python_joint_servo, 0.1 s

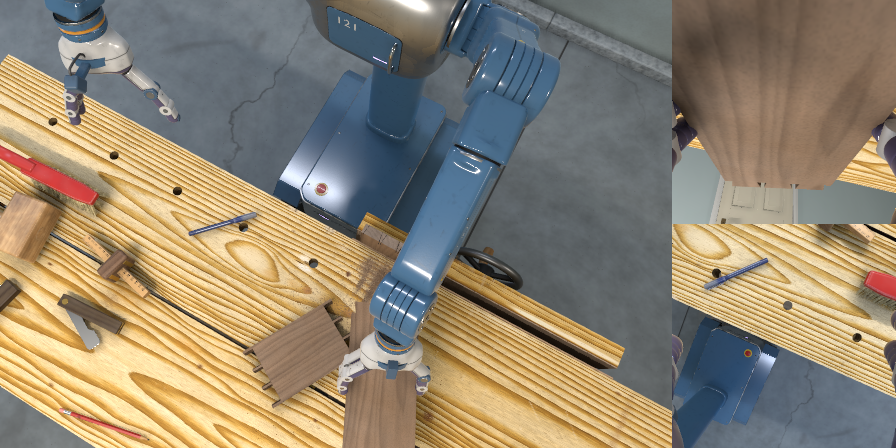R joints 171 4 84 6 -70 61, 563 -216 293, 28 16 -95, 45 -89 -2, 126, tips 0 -75 146, 12 74 147, -12 74 147. L joints 142 9 75 -21 -40 -59, 717 329 110, 42 17 -89, -42 91 -2, 109, tips 0 62 147, 12 -64 148, -12 -63 147. Torso joints 726. Camera 744 257 1040, -24 -13 -96, -49 87 0
right.servo_j([2.982, 0.075, 1.460, 0.103, -1.226, 1.059])
right.gripper.move(0.126)
right.move_thumb(0.000, -0.075, 0.146)
right.move_index(0.012, 0.074, 0.147)
right.move_middle(-0.012, 0.074, 0.147)
left.servo_j([2.476, 0.148, 1.315, -0.366, -0.705, -1.029])
left.gripper.move(0.109)
left.move_thumb(0.000, 0.062, 0.147)
left.move_index(0.012, -0.064, 0.148)
left.move_middle(-0.012, -0.063, 0.147)
torso.move(0.726)

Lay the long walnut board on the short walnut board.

right.servo_j([2.983, 0.076, 1.462, 0.102, -1.224, 1.058])
left.servo_j([2.489, 0.144, 1.327, -0.259, -0.680, -1.251])
left.gripper.move(0.094)
left.move_thumb(0.000, 0.031, 0.147)
left.move_index(0.012, -0.047, 0.150)
left.move_middle(-0.012, -0.030, 0.148)
